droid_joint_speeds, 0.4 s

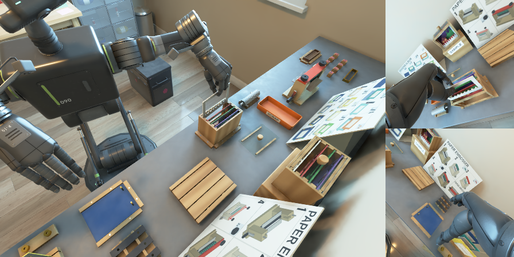R joints 128 34 -81 109 -87 80 -131, 450 -34 272, 0 0 -100, 85 52 0, 96, tips 15 -12 123, 21 106 124, 4 106 125, -13 107 122, -28 104 102. L joints 132 101 -84 134 74 -97 45, 347 450 200, 7 12 -99, -93 -35 -11, 0, tips 15 -41 124, 17 -54 125, 7 -44 67, -10 -41 59, -22 -41 54. Torso joints 176. Base. Camera 761 134 675, -52 28 -80, 46 89 1

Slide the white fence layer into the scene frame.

[0.00, 0.00, 0.00, 0.00, 0.00, 0.00, 0.00, 0.00, 0.000, 0.000, 0.000, 0.000, 0.000, 0.000, 0.000, 0.000, 0.000, 0.000, 0.000, 0.000, 0.000, 0.000, 0.000, -0.02, 0.03, -0.02, 0.02, -0.03, 0.04, 0.01, 1.00, 0.000, 0.000, 0.000, 0.000, 0.000, 0.000, 0.000, 0.000, 0.000, 0.000, 0.000, 0.000, 0.000, 0.000, 0.000, 0.000, 0.000, 0.000, 0.000]
